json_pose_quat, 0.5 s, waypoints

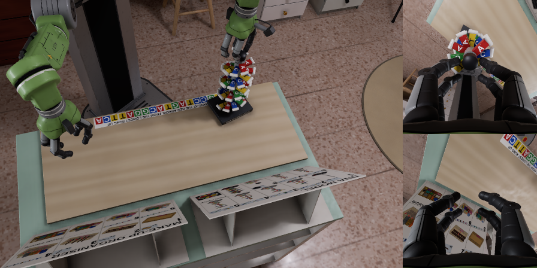R 412 -440 263, 5 0 -100, -3 100 0, 33, tips 19 -24 146, 18 24 147, -18 24 147, -18 -24 146. L 518 79 295, 0 0 -100, 18 -98 0, 34, tips 19 25 146, 18 -25 146, -18 -24 146, -18 25 146. Base. Camera 907 -552 1063, -30 40 -87, 73 69 6
{"right": {"position": [0.412, -0.440, 0.263], "rotation": [0.023, -0.015, 1.000, 0.001], "gripper": 0.033, "thumb": [0.019, -0.024, 0.146], "index": [0.018, 0.024, 0.147], "middle": [-0.018, 0.024, 0.147], "ring": [-0.018, -0.024, 0.146]}, "left": {"position": [0.518, 0.079, 0.295], "rotation": [0.000, 0.996, 0.091, -0.001], "gripper": 0.034, "thumb": [0.019, 0.025, 0.146], "index": [0.018, -0.025, 0.146], "middle": [-0.018, -0.024, 0.146], "ring": [-0.018, 0.025, 0.146]}, "base": [0.000, 0.000, 0.000]}

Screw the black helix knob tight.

{"right": {"position": [0.412, -0.440, 0.262], "index": [0.018, 0.024, 0.146]}, "left": {"position": [0.530, 0.065, 0.294], "rotation": [-0.001, 0.792, 0.610, -0.002]}}
